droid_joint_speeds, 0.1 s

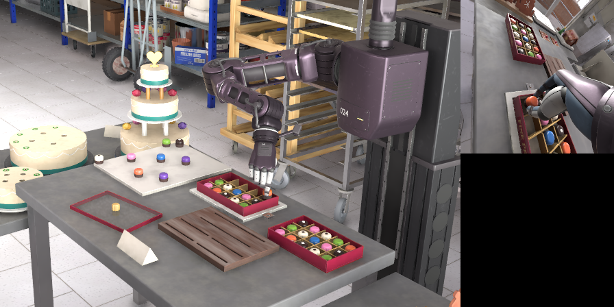R joints 75 43 -93 135 46 -61 47, 373 -5 46, 0 0 -100, 61 79 0, 11, tips 12 22 104, 13 54 106, 5 36 60, -9 34 53, -18 33 48. Torso joints 644. Base. Camera 1372 1408 828, -49 -79 -37, -85 52 3

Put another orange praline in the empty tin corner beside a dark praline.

[-0.03, 0.01, 0.00, 0.01, -0.03, 0.00, 0.01, 1.00, 0.000, 0.000, 0.000, 0.000, 0.000, 0.000, 0.000, 0.000, 0.000, 0.000, 0.000, 0.000, 0.000, 0.000, 0.000, 0.000, 0.000, 0.000, 0.00]
